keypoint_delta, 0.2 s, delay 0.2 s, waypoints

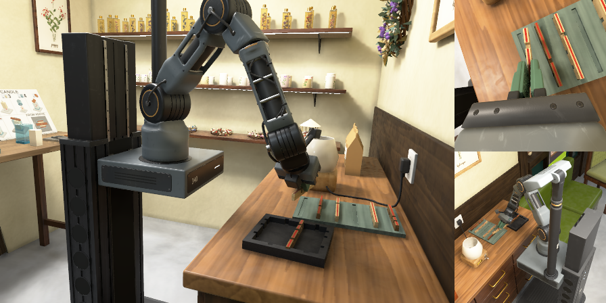R 210 247 836, 40 68 62, 84 0 -54, 7. Base. Camera 1156, 1 20 98, 100 -3 0

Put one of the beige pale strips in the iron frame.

R466500477548499468529499466 B500500500
